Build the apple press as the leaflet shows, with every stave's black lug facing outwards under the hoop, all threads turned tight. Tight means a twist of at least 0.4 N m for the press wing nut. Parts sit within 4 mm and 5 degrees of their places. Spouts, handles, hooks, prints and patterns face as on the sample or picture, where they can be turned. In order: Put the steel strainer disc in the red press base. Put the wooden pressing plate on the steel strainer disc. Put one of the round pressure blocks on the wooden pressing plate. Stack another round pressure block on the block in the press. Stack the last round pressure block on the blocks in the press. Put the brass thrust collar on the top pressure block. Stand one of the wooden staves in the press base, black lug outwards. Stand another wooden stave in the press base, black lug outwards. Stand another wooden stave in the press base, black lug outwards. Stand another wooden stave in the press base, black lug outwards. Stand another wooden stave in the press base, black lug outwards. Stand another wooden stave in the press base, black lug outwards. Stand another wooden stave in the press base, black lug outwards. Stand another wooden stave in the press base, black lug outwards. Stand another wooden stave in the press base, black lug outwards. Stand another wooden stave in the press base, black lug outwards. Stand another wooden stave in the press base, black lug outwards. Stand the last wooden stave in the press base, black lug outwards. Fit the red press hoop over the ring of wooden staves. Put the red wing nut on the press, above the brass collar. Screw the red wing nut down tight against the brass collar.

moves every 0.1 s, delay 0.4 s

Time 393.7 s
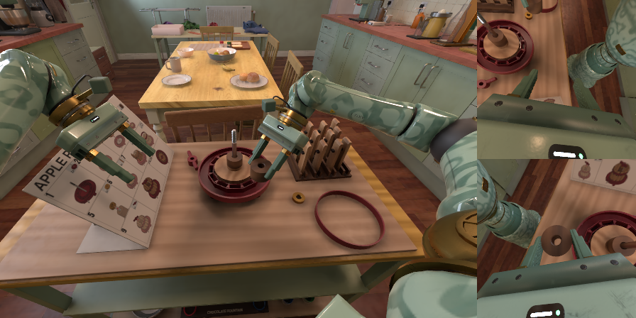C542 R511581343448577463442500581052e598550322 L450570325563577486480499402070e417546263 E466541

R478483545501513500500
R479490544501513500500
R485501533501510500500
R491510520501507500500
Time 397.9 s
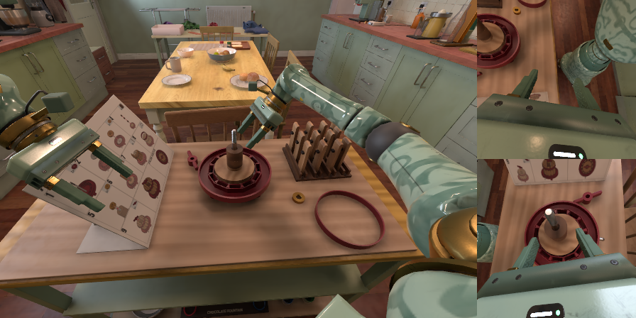C542 R504590379439577481469499595073e578558330 L444570309563577487480500402070e400555250 E466541

R501479498e495488496 L501479498e496463493
R501475498e493483496 L500475498e500459493
R500476499500500500500e491481496 L500476500e503463494
R500483500e491483496 L499482501e505471496
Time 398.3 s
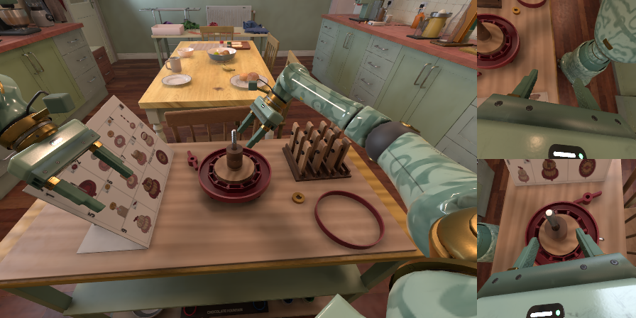C542 R504589379439577481469499595073e578558330 L444569309563577486480499402070e400554250 E466541

R500491500e492489497 L499489501e504481498
R500498500499500500500e495497499 L500497500
hold
hold
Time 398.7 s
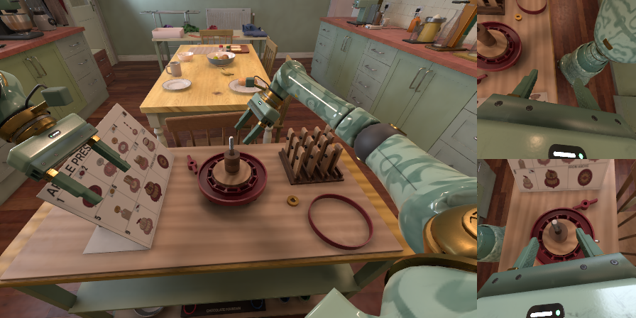C542 R502589383439577481468498595073e572560333 L441569313563577486480499402070e398546251 E466541

hold
hold
hold
R500499500 B502500497
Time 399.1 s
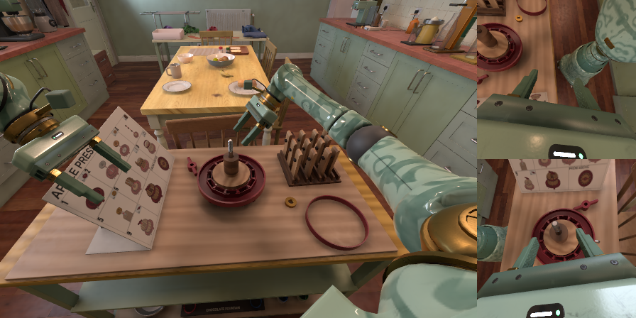C542 R501591384439577480468499595073e570561333 L441570314563577486480499402070e398546251 E466541

B505500492
B507500487
B509500484
B512500481
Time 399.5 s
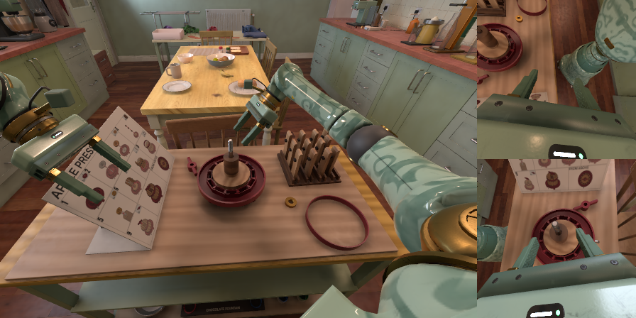C542 R501590384439577481468499595073e570561333 L441570314563577486480499402070e398546252 E466541

B514500476
B516500472
B518500469
B519500467
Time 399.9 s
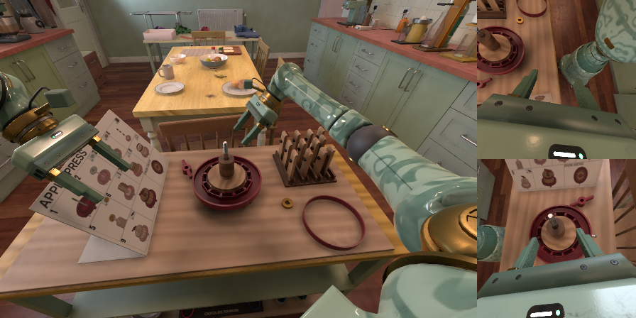C542 R501590384439577481468499595073e570561333 L441570314563577486480499402070e398546252 E466541

B520500465
B522500463
B522499462
B522499462
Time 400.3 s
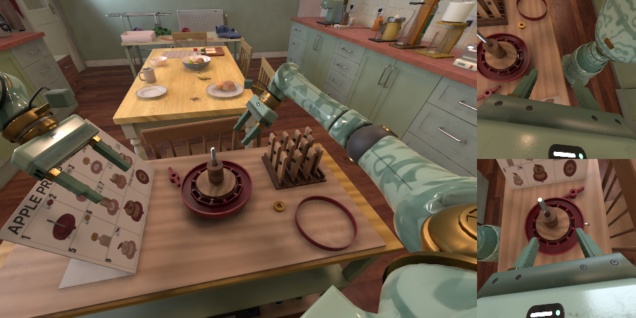C542 R501590384439577481468499595073e570561333 L441570314563577486480499402070e398545251 E466541

B523500461
B523500460
B522500461
B522499463
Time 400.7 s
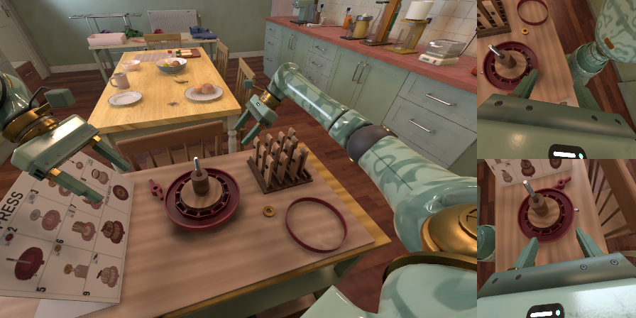C542 R501590384439577481468499595073e570561333 L441570314563577486480499402070e398545251 E466541

B522499464
B520500466
B518500468
B517500471
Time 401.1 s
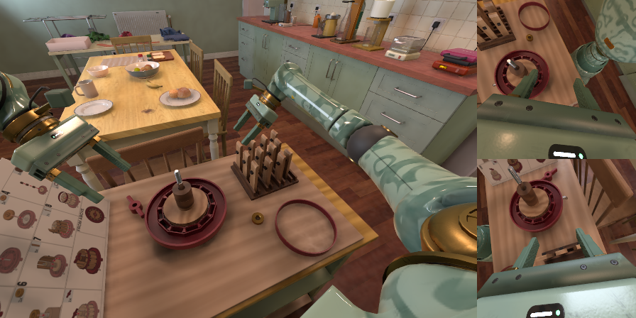C542 R501590384439577481468499595073e569561333 L441570314563577486480499402070e398545249 E466541

B515500474
B513500477
B511500481
B509500485
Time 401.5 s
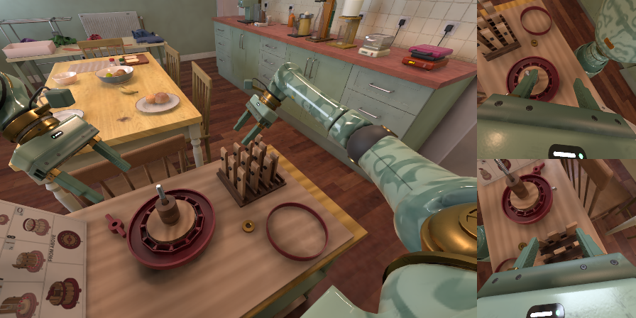C542 R501590384439577481468499595073e570561333 L441570314563577486480499402070e398545250 E466541

B506500489
B503500494
hold
hold
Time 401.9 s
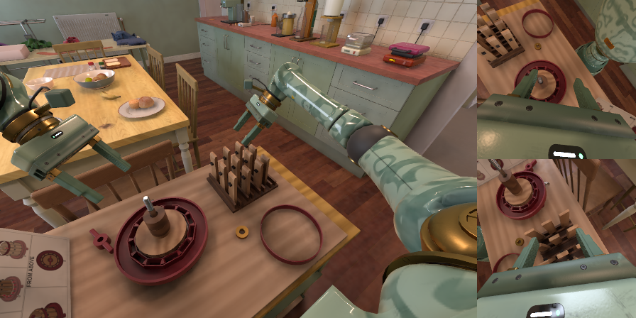C542 R501590384439577481468499595073e570561333 L441570314563577486480499402070e398545250 E466541

hold
hold
hold
E512503
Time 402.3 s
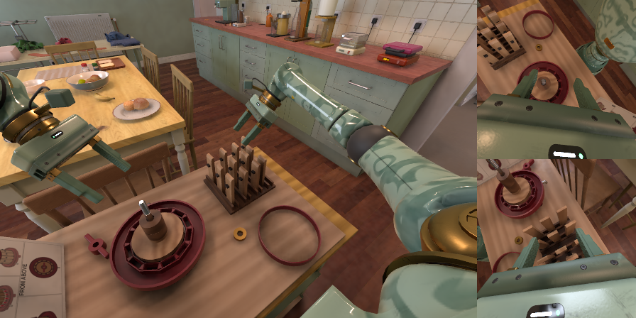C542 R501590384439577481468499595073e570561333 L441570314563577486480499402070e398545252 E466541

E538509
E572518
E602526
E618530
E616529
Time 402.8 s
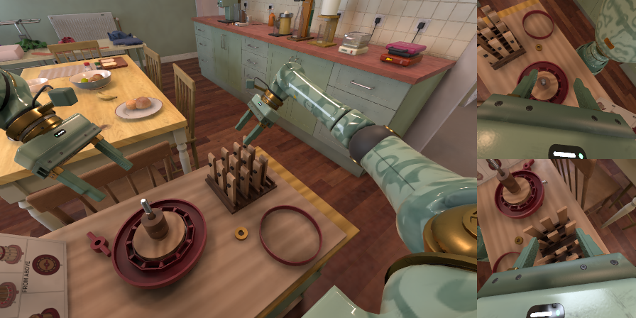C542 R509590384438577484473499596073e575561329 L445570317562577483475499403070e399545256 E469542

E594524
E560515
hold
hold
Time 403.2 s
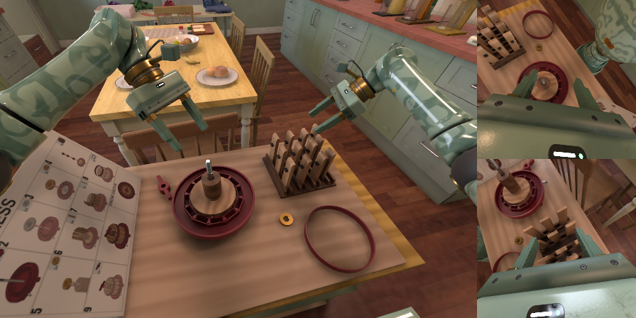C549 R575588366437577512518499598073e611559288 L489568333548577458435499424070e421543299 E495549

hold
hold
hold
hold
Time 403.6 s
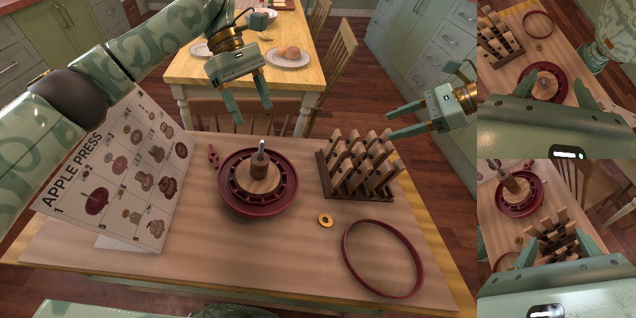C552 R601587348441577525538499593073e621558265 L510567334539577449421499439070e437542315 E507552

R500493499500502500500 L495496500501499500500
R501487499500504500500 L488492501502498501500
R502484499500508500500 L474490502503495503500
R503485499500513499500 L461490503505492505500
R504487498499517499500 L451491505507490506500
R505490498499519500500 L446493506507489507512
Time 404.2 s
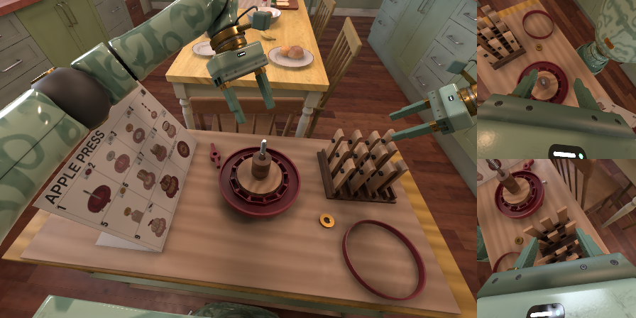C552 R602585348442577526540499592073e622557263 L509566334539577450421500438070e434541315 E507552

R506492498500519500500 L445495506506489507500
R507494498499519499500 L444496506506489507500
R507495497499519499500 L444498505505490507500
R506496497499519500500 L443499505504491507500
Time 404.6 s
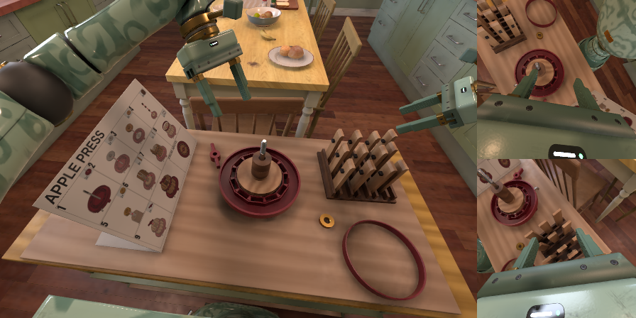C552 R603580347449578537558499582073e626556257 L492562336539584461430500429072e416538312 E507552

R507497497499519500500 L443500505504491507500
R507498496499519500500 L444501505504492507500
R507499495499519500500 L444503505504492508500
R508499496499519500500 L444504505504491508500
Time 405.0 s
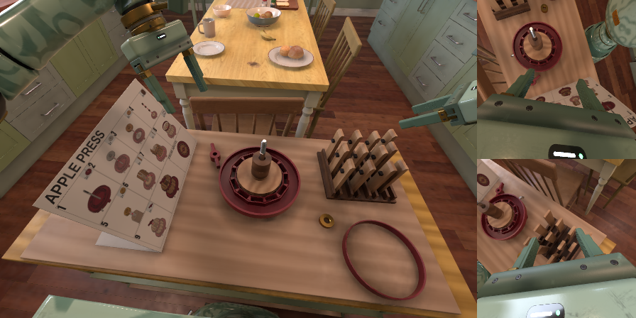C552 R606577347461578548576499565073e629554251 L471561339536590474440500420082e402536306 E507552

R509500496499519500500 L444505505504491507500
R508501495499519500500 L445507505503491507500
R508503495499519500500 L444509505503491508500
R507504495499519500500 L445511505503491508500
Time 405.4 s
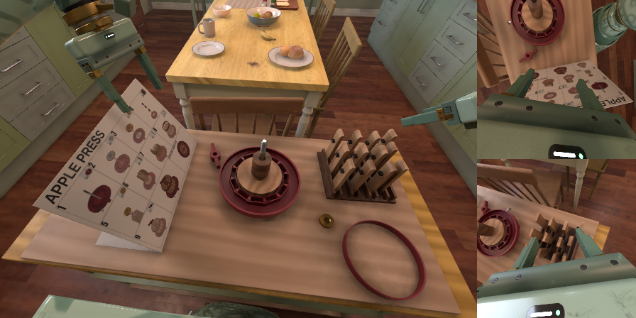C552 R610577345478579557593500537073e632551244 L444562342528595485453500412082e386533294 E507552

R507504495499519500500 L445515505503490509500
R507504495499519500500 L446518504502490509500
R507506495498519500500 L448523504502489510500
R507507495498519500500 L452528504502490509500
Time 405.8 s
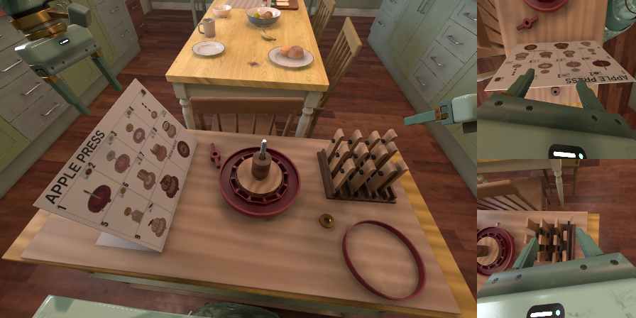C552 R613577344493580560599500512073e633550242 L423564344521598492464500407082e379534288 E507552

R506508495499519500500 L460536504502491508500
R506509495499519501500 L470543503502494506500
R506512495499518501500 L482550502501497504500
R505514495499516500500 L493554501
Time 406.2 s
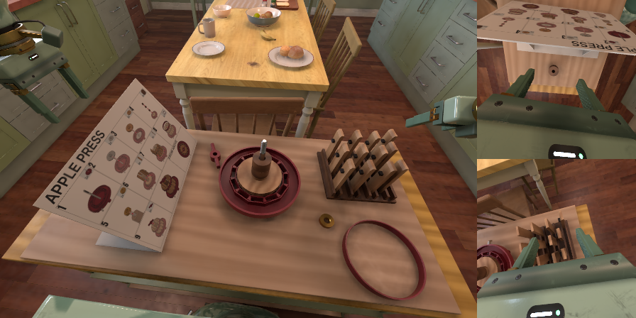C552 R616580341512581558598500480073e633551243 L397574346507600498480499402082e373537279 E507552

R503516496499511500500 L499556501
R502514498500506500500 L501555501501499500500
R501508499 L502554500
L501553500
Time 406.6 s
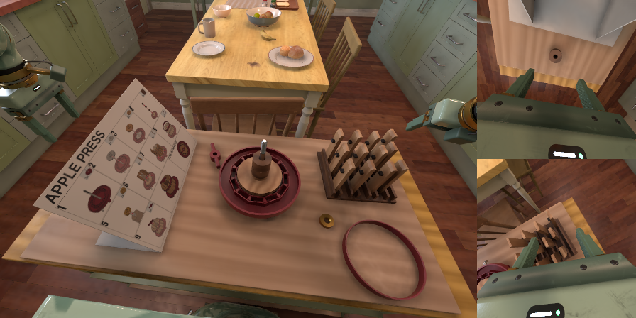C552 R619584339526582552589500455073e632553246 L386593347500600499487499401082e372544276 E507552

R500500499 L501546500
L500535500
L501521500
L501510500
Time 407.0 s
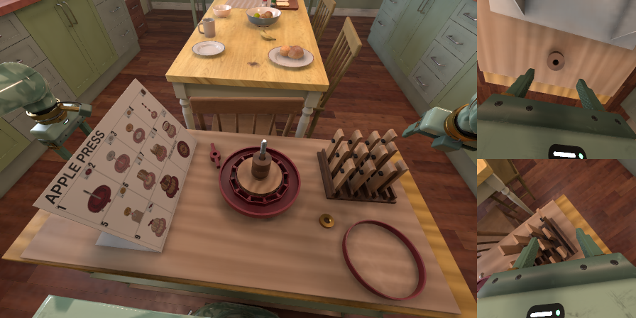C552 R619589339530582549585500448073e631554246 L386617347500600500488500401082e374552277 E507552

hold
hold
hold
L500504500
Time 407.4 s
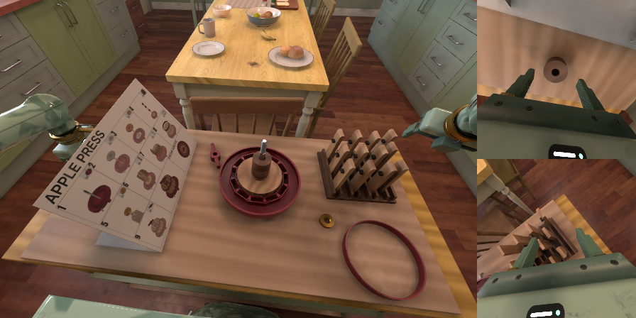C552 R620589339530582549585500448073e631554246 L386630347500600500488500401082e376556278 E507552

L500510500
L500518500
L499523500
L500520501
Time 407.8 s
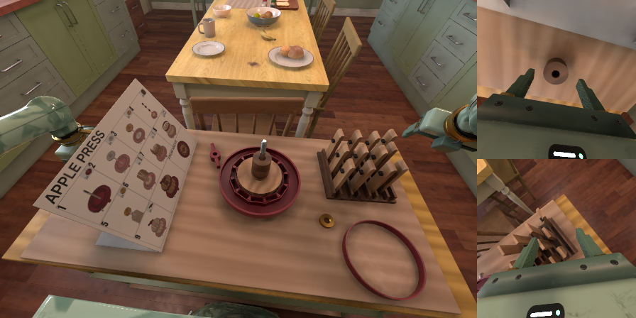C552 R620589339530582549585500448073e631554246 L386631348500600500488500401082e376556278 E507552

L500513500500500501500
L500506500
hold
hold
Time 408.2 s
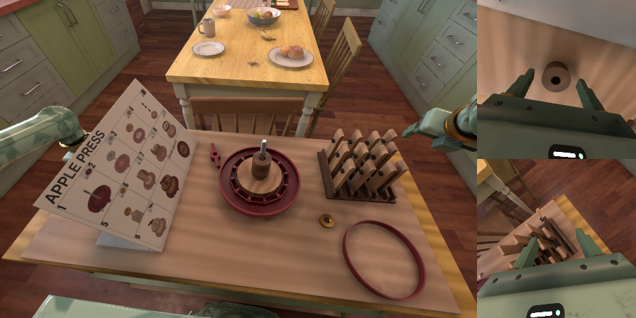C552 R620589339530582549585500448073e631554246 L386640348500600500488500401082e379560279 E507552

L500500500500500500460
L500500500500500500460
L500499499500500500460
L500499499500500500490
L500498499500500500490
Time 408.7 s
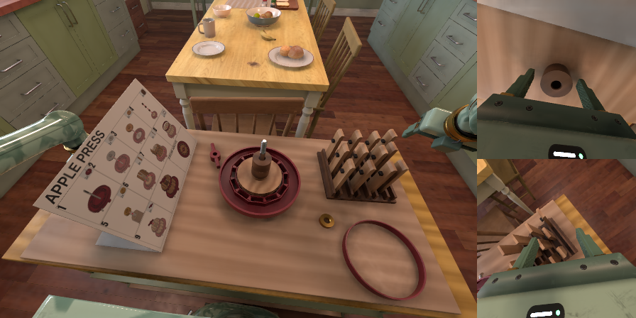C552 R620589339530582549585500448073e631554246 L386641348499600500488500401082e380561280 E507552

L500493500500500500490
L500485500
L500471500
L500459499
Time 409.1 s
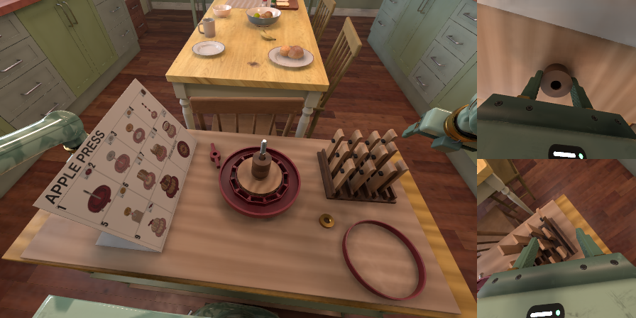C552 R620589339530582549585500448073e631554246 L386641348499600500488499401052e379561280 E507552

L500449499
L500445499
L500443499
L501444499
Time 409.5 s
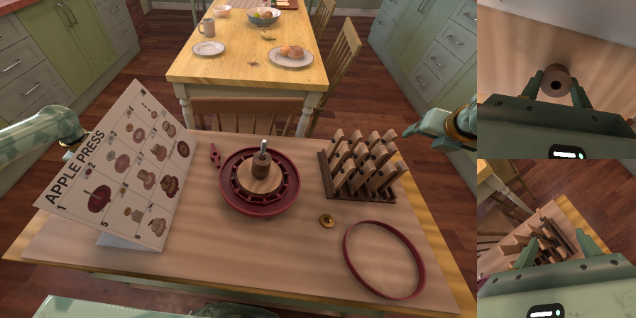C552 R620589339530582549585500448073e631554246 L386633348499600500488500401052e376556278 E507552

L501443499
L503444500499501499500
L511445504499502499500
L521450508500503500500
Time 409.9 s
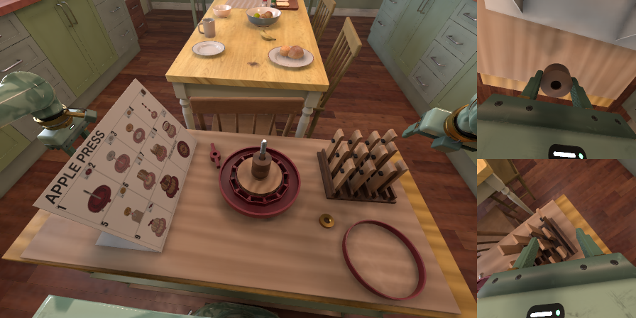C552 R620589339530582549585500448073e631554246 L386610348499600500488500401052e373548276 E507552

L531457512500504500500
L538463515500505500500
L542468515500505500500
L546472515500506500500
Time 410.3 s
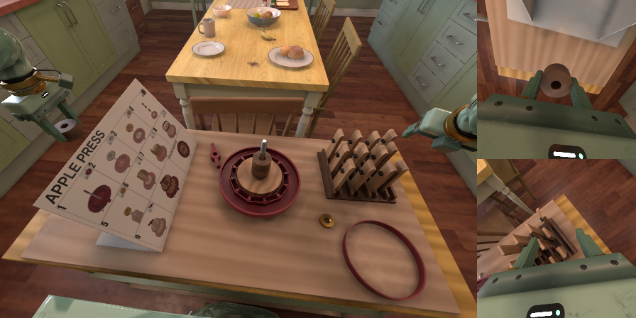C552 R620589339530582549585500448073e631554246 L389586349500600500487500401052e374541280 E507552

L548476513500506500500
L550478512500506499500
L551481510500505499500
L553483508500505500500
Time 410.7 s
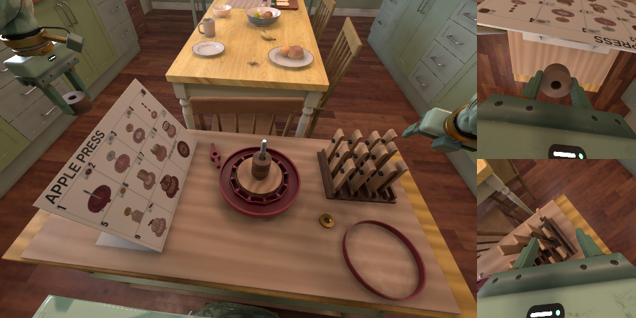C552 R620589339530582549585500448073e631554246 L403572355499600500481500402052e380537288 E507552

L553485506500506500500
L554487503500506500500
L554489500500505499500
L555490498501505499500
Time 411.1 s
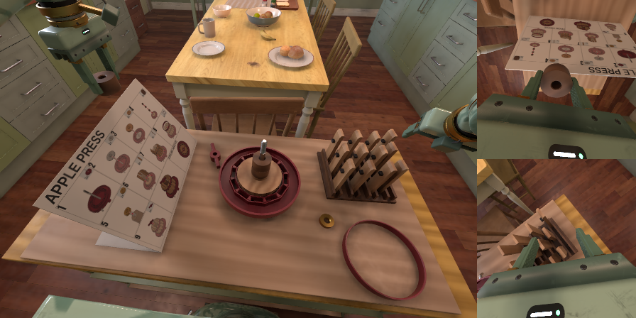C552 R620589339530582549585500448073e631554246 L427562360500600499471499404052e395529302 E507552

L555493495501506500500
L555495492500506500500
L555497489500505499500
L554499486500505499500
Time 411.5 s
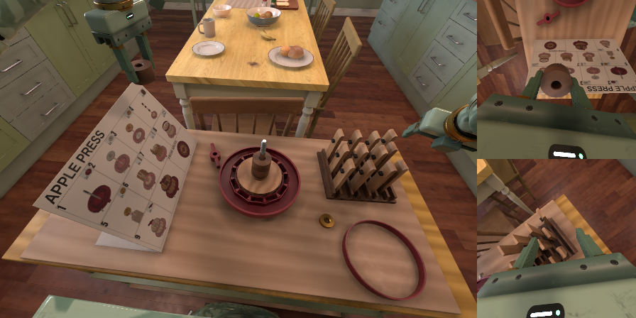C552 R620589339530582549585500448073e631554246 L450557361500600499464499407052e409524309 E507552

L553502483500506500500e532502506
L552504481500506500500
L550508480500506499500
L549512478500506499500
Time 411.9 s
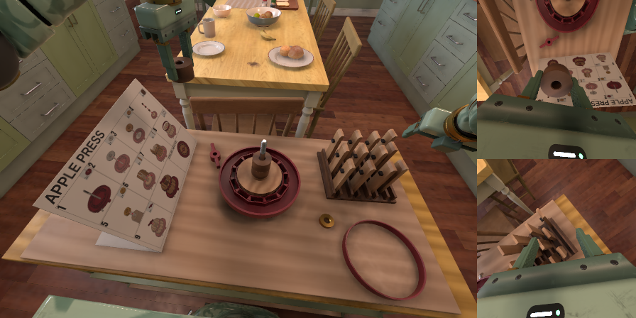C552 R620589339530582549585500448073e631554246 L471556359499600500457500410052e420522312 E507552

L547517476500507500500
L544522475500507500500
L538530477500505500500
L530537481500504499500e520530500
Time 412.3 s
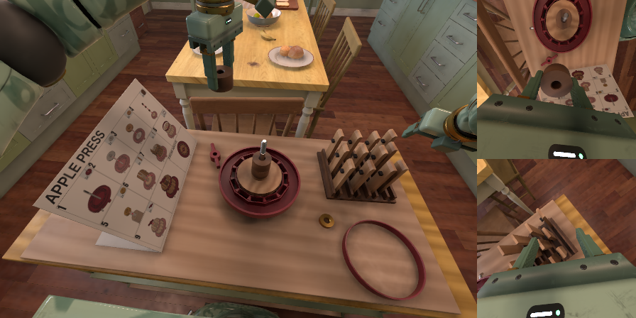C552 R620589339530582549585500448073e631554246 L496559350500600500448500414052e437524315 E507552

L518538488
L508535494
L501523498
L499511499
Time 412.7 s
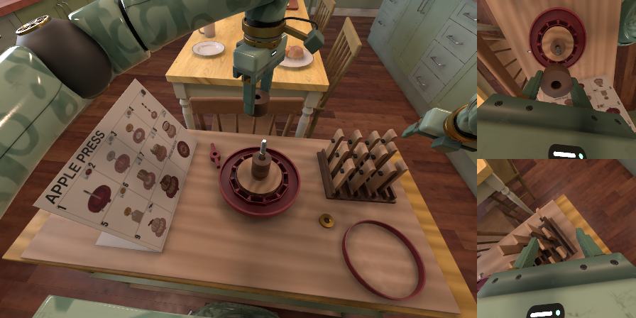C552 R619589339530582549585500448073e631554246 L514570340499600500441499419052e448532315 E507552

L499503500
hold
hold
hold
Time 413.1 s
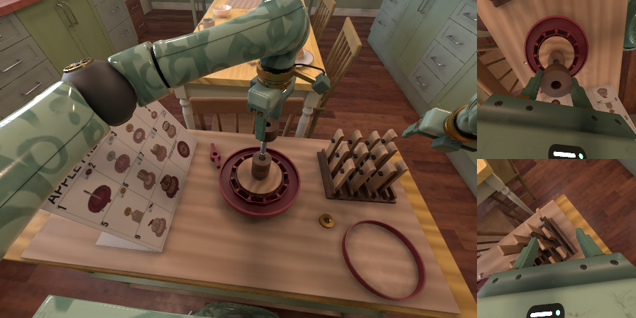C552 R620589339530582549585500448073e631554246 L517582337500600500440500420052e449540315 E507552

L500503499
L500508500501500501500
L499511500
L499512500
L499512500
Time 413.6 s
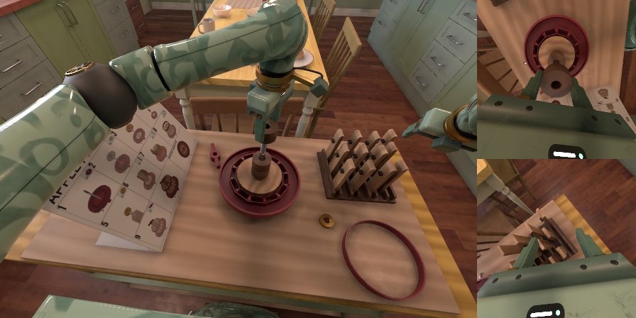C552 R620589339530582549585500448073e631554246 L517583337500600500440500420052e449541315 E507552

L500513500
L500520500
L500527499
L500529499
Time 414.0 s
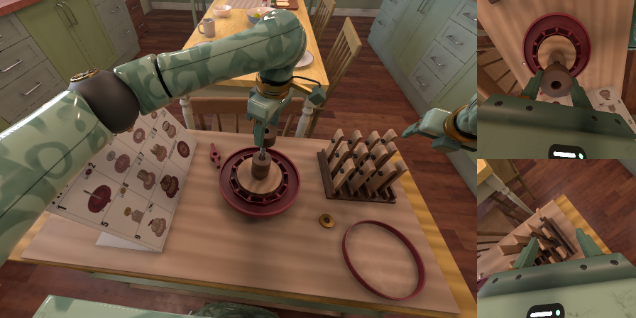C552 R620589339530582549585500448073e631554246 L517588338499600501440500420052e449544314 E507552

L500526500
L499519500
L499512500
L500505500
